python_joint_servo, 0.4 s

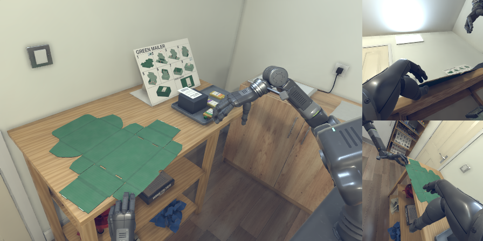R joints 94 56 -52 95 110 -80 -22, 509 -215 1044, 8 17 -98, 41 89 19, 96, tips 15 -12 123, 21 106 124, 4 106 125, -13 107 122, -28 104 102. L joints 44 60 -69 101 -112 -54 169, 546 196 864, 83 -54 -11, -9 5 -99, 13, tips 15 -33 124, 24 -61 125, 6 -61 125, -10 -40 65, -22 -39 57. Torso joints 181. Base. Camera 99 435 1531, 60 -57 -56, -64 -76 9
right.servo_j([1.649, 0.980, -0.902, 1.662, 1.919, -1.401, -0.392])
right.gripper.move(0.096)
right.move_thumb(0.015, -0.012, 0.123)
right.move_index(0.021, 0.106, 0.124)
right.move_middle(0.004, 0.106, 0.125)
right.move_ring(-0.013, 0.107, 0.122)
right.move_little(-0.028, 0.104, 0.102)
left.servo_j([0.771, 1.039, -1.211, 1.765, -1.951, -0.938, 2.943])
left.gripper.move(0.013)
left.move_thumb(0.015, -0.033, 0.124)
left.move_index(0.024, -0.061, 0.125)
left.move_middle(0.006, -0.061, 0.125)
left.move_ring(-0.010, -0.040, 0.065)
left.move_little(-0.022, -0.039, 0.057)
torso.move(0.181)
base.move(0.000, 0.000, 0.000)

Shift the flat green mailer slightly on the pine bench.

left.servo_j([0.656, 0.981, -1.120, 1.870, -1.720, -0.967, 2.547])
left.move_thumb(0.015, -0.032, 0.124)
left.move_index(0.023, -0.061, 0.125)
left.move_little(-0.021, -0.039, 0.059)
